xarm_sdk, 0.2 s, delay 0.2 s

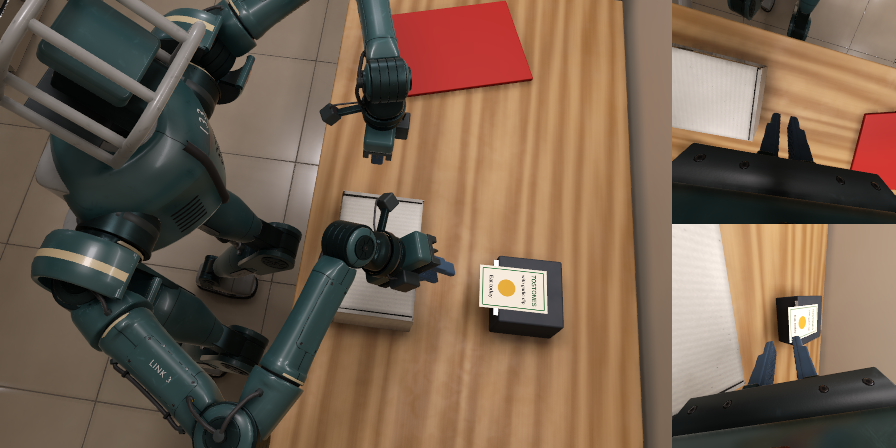R 544 -34 137, 68 24 -69, 64 28 72, 24. L 392 153 140, 0 0 -100, -14 99 0, 12. Base. Camera 478 -412 1098, -11 39 -91, 96 28 0
right.set_servo_cartesian([543.6, -34.1, 137.0, 134.0, 2.1, 111.7])
right.set_gripper_position(186)
left.set_servo_cartesian([392.3, 152.8, 140.4, 179.8, 0.1, -171.9])
left.set_gripper_position(93)
base.move(0.0, 0.0, 0.0)

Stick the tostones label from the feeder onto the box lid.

right.set_servo_cartesian([577.2, -24.0, 103.8, 127.1, 0.1, 100.9])
left.set_servo_cartesian([392.2, 152.9, 140.1, 179.8, 0.1, -171.9])
base.move(-0.1, -0.2, 0.0)
